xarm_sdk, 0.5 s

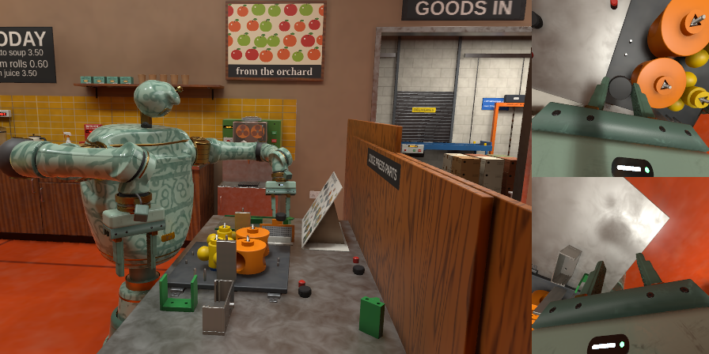R 521 -405 1100, 0 -1 -100, -25 -97 1, 54. L 428 295 1042, 21 -26 -94, -79 -61 0, 39. Base. Camera 1160 -867 1418, -56 81 -17, 82 57 2
right.set_servo_cartesian([520.7, -404.5, 1099.8, 179.4, 0.0, -14.7])
right.set_gripper_position(419)
left.set_servo_cartesian([428.0, 294.8, 1042.4, -179.8, -19.5, -52.6])
left.set_gripper_position(300)
base.move(0.0, 0.0, 0.0)

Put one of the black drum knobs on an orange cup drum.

right.set_servo_cartesian([520.7, -404.6, 1099.8, 179.4, 0.0, -14.7])
left.set_servo_cartesian([362.3, 227.8, 1043.1, -180.0, -19.7, -86.8])
left.set_gripper_position(224)
base.move(0.0, 0.1, 0.0)
